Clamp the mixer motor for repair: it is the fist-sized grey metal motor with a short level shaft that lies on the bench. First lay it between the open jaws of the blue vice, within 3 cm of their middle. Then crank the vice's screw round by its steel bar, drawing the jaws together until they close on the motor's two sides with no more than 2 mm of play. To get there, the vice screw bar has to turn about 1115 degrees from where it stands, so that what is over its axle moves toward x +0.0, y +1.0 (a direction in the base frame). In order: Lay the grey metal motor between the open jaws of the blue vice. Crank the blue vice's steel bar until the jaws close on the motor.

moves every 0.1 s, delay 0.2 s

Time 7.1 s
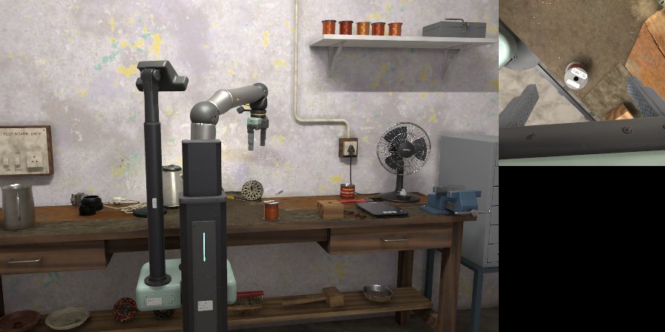C508 R506541693497600509544493589110e458505615

hold
B500505500
B500518500
B500533500
B500545500
B500549500
B500546500
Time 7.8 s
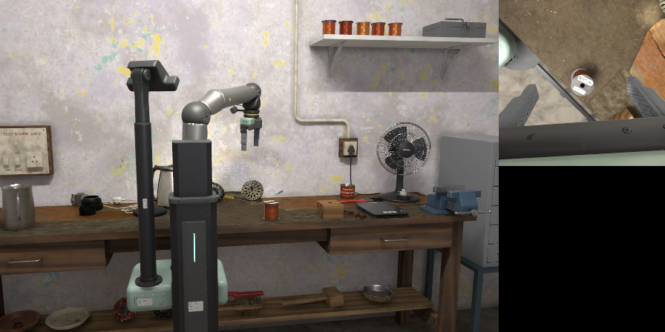C508 R496541692497600509544493589110e450505614

B500535500
B500519500
hold
hold
hold
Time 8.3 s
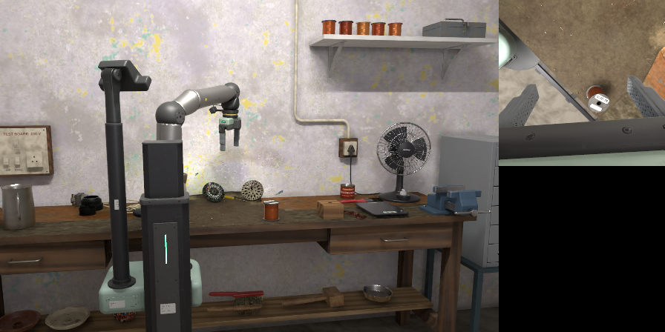C508 R477541689497600509544493589110e429505611

hold
hold
R493501504501498499500
R484503508502495499500
R472505514504490498500
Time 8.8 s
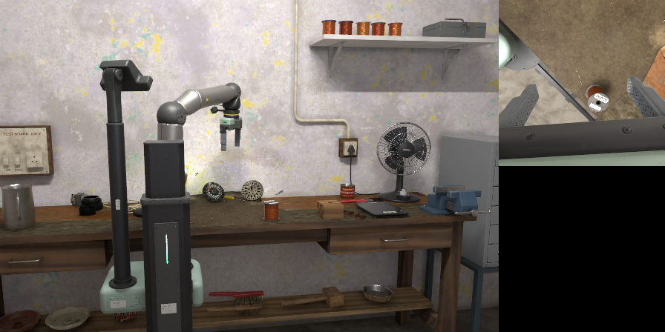C508 R478541689497600509544493589110e430505611

R462507520506486497500
R455508524507485496500
R453508525507484496500
R452508524506483496500
R452508523506483496500
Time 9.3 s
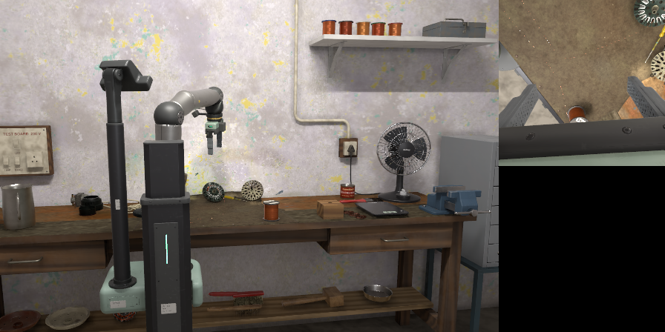C508 R461544698499599517525484595110e429505606

R451507522506484496500
R451507520506484497500
R450507520506483497500
R449507519505483496500
R448507518504484496500
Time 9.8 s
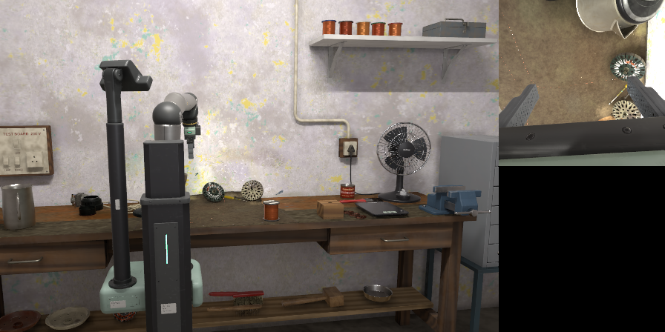C508 R434549711500596528492472596110e428505605

R448506516504484496500
R449506515504483496500
R448506514504483496500
R447506512503484495500
R447505511503484495500
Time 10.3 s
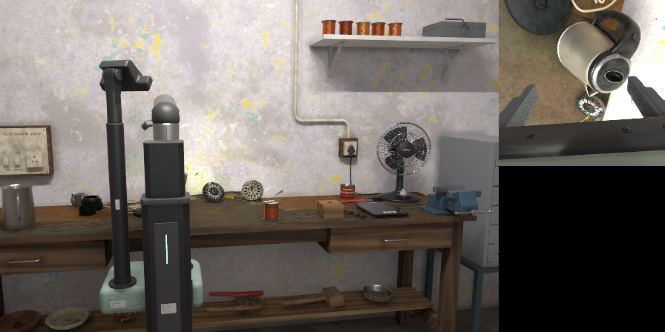C508 R405552721498594535460467586110e425505612

R447505510503484496500
R447505509502484495500
R446505508502483495500
R446507508502484495500
R447507507502484495500
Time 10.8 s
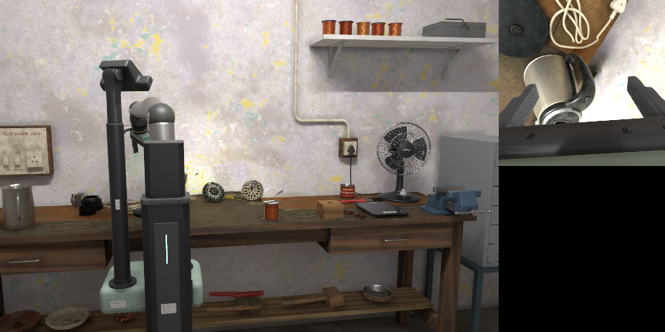C508 R376555727496592538433469567110e418506624

R447509508502484494500
R448511508502484494500
R448513508501485494500
R449515508501485494500
R450518508502485494500
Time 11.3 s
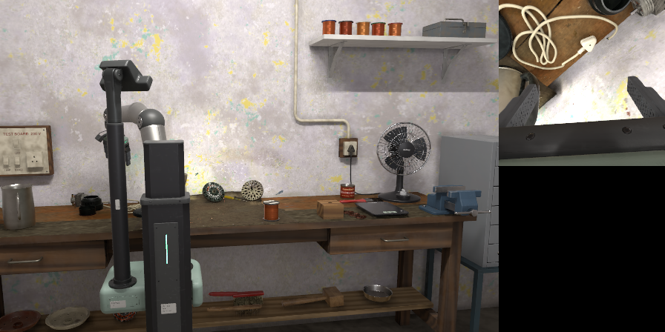C508 R346560732494592539412476542110e406511638

R452521509502486494500
R454525510502486494500
R455529509502486494500
R457530509502487493500
R459530509503488493500
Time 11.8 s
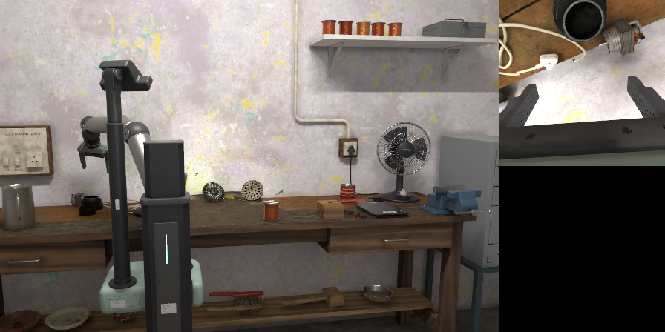C508 R317572738494592540401488512110e389523653

R464529509503489494500
R473521506502492496500
R483514504501495498500
R492506502
R498501501500499500500
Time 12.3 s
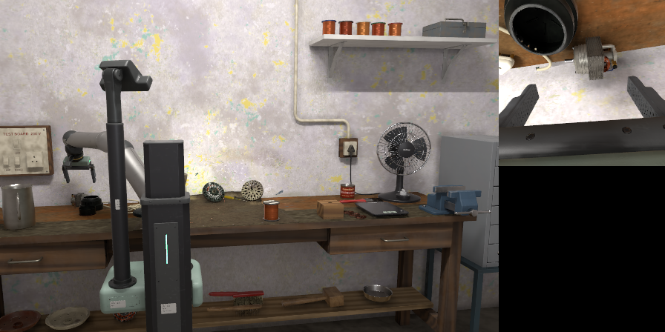C508 R298587742496591542400500493110e371541662

hold
R500500500
hold
R499504502
R498509505500501500500
R497516509
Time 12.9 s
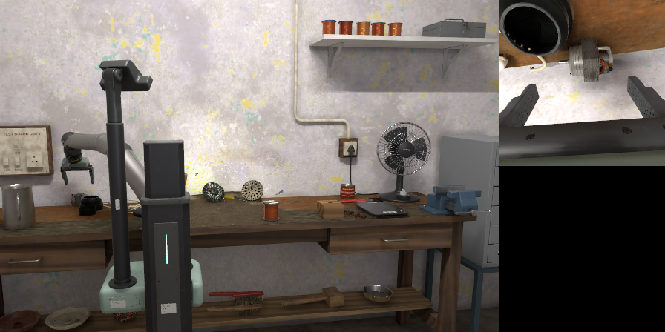C508 R296588743496591542400500491110e370544663

R496522511499501500500
R496526513
R497527512
R498527510500500500500
R499526509
